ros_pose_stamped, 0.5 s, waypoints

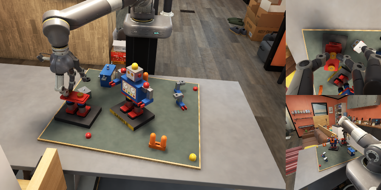R 712 -277 161, -2 0 -100, -98 18 2, 18, tips 0 -22 175, 30 94 176, 0 18 178, -30 95 176. Base. Camera 1499 43 752, -80 -1 -60, -4 100 5
pose: {position: {x: 0.7123, y: -0.2769, z: 0.1607}, orientation: {x: 0.642, y: -0.767, z: -0.007, w: 0.007}}
gripper: {position: 0.0175}
thumb: {thumb_x: 0.0000, thumb_y: -0.0224, thumb_z: 0.1751}
index: {index_x: 0.0303, index_y: 0.0943, index_z: 0.1759}
middle: {middle_x: 0.0000, middle_y: 0.0184, middle_z: 0.1775}
ring: {ring_x: -0.0303, ring_y: 0.0948, ring_z: 0.1763}
base: {forward: 0.0000, left: 0.0000, turn_left: 0.000}

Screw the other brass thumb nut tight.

pose: {position: {x: 0.7122, y: -0.2778, z: 0.1565}, orientation: {x: 0.597, y: -0.802, z: -0.009, w: 0.007}}
gripper: {position: 0.0029}
thumb: {thumb_x: 0.0000, thumb_y: -0.0011, thumb_z: 0.1664}
index: {index_x: 0.0303, index_y: 0.0944, index_z: 0.1759}
middle: {middle_x: 0.0000, middle_y: -0.0153, middle_z: 0.1608}
ring: {ring_x: -0.0303, ring_y: 0.0947, ring_z: 0.1763}
base: {forward: -0.0001, left: 0.0000, turn_left: 0.000}
